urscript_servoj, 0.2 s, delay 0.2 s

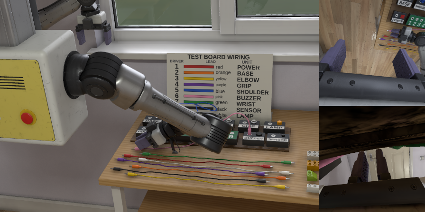R joints 25 48 -56 92 117 -58 86, 401 -175 34, -15 87 -46, -99 -17 0, 19. L joints 83 11 -64 91 83 -115 78, 506 -6 399, 0 0 -100, 0 -100 0, 94. Torso joints 491. Base. Camera -1072 -758 974, 85 28 -45, 27 -96 -9
servoj([0.4390, 0.8344, -0.9789, 1.6077, 2.0467, -1.0037, 1.5067]) # right
rq_move(205) # right
servoj([1.4500, 0.1850, -1.1105, 1.5935, 1.4506, -2.0094, 1.3552]) # left
rq_move(0) # left
set_torso([0.491])
set_base([0.000, 0.000, 0.0000])

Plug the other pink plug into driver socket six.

servoj([0.4289, 0.8107, -0.9840, 1.5788, 2.0383, -0.9974, 1.4868]) # right
servoj([1.4497, 0.1854, -1.1103, 1.5945, 1.4508, -2.0093, 1.3556]) # left
set_base([0.000, 0.000, -0.0001])
